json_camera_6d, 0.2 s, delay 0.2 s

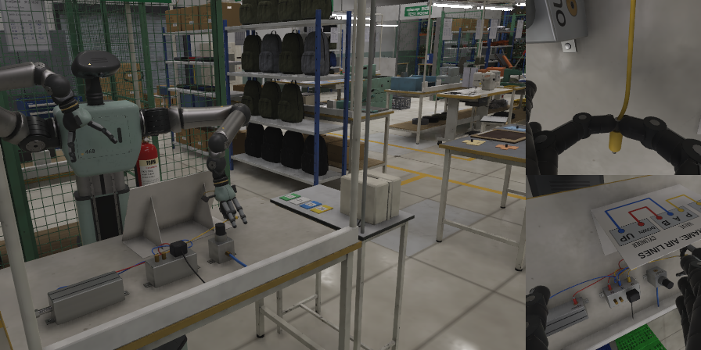R -597 -95 1505, 32 84 44, 81 -49 34, 126, tips 0 -75 145, 23 74 147, 0 74 147, -23 74 147. L -127 180 1687, 23 96 14, -48 -1 88, 2, tips 0 14 129, 23 -81 144, 0 -5 131, -23 -82 144. Base. Camera 754, -2 -96 -29
{"right": {"position": [-0.597, -0.095, 1.505], "rotation": [-0.496, -0.243, 0.834, 0.806, -0.486, 0.338], "gripper": 0.126, "thumb": [0.000, -0.075, 0.145], "index": [0.023, 0.074, 0.147], "middle": [0.000, 0.074, 0.147], "ring": [-0.023, 0.074, 0.147]}, "left": {"position": [-0.127, 0.180, 1.687], "rotation": [-0.846, 0.266, -0.462, -0.482, -0.012, 0.876], "gripper": 0.002, "thumb": [0.000, 0.014, 0.129], "index": [0.023, -0.081, 0.144], "middle": [0.000, -0.005, 0.131], "ring": [-0.023, -0.082, 0.144]}, "base": [0.000, 0.000, 0.000]}

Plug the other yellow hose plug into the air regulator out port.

{"right": {"position": [-0.596, -0.095, 1.504], "rotation": [-0.495, -0.243, 0.834, 0.807, -0.485, 0.338], "gripper": 0.126, "thumb": [0.000, -0.075, 0.145], "index": [0.023, 0.074, 0.147], "middle": [0.000, 0.074, 0.147], "ring": [-0.023, 0.074, 0.147]}, "left": {"position": [-0.132, 0.148, 1.643], "rotation": [-0.990, 0.091, 0.109, 0.119, 0.105, 0.987], "gripper": 0.000, "thumb": [0.000, 0.006, 0.125], "index": [0.023, -0.077, 0.145], "middle": [0.000, 0.007, 0.123], "ring": [-0.023, -0.079, 0.145]}, "base": [0.000, 0.000, 0.000]}
